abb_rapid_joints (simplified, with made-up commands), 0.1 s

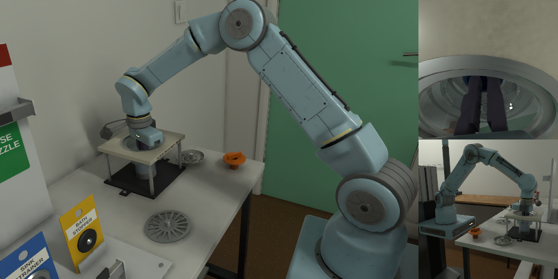R joints 17 44 20 85 -34 64 100, 640 -46 74, -1 1 -100, 94 -33 -1, 8. Torso joints 444. Camera 133 566 508, 39 -80 -45, -90 -44 0
MoveAbsJ [16.6,43.6,19.7,84.8,-33.6,64.3,99.5], v10, fine, tool0;
g_MoveTo 8.3;
Set_torso [443.5];

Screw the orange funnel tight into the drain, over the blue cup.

MoveAbsJ [17.9,40.7,21.5,83.5,-35.0,69.6,89.9], v200, fine, tool0;
g_MoveTo 12.4;
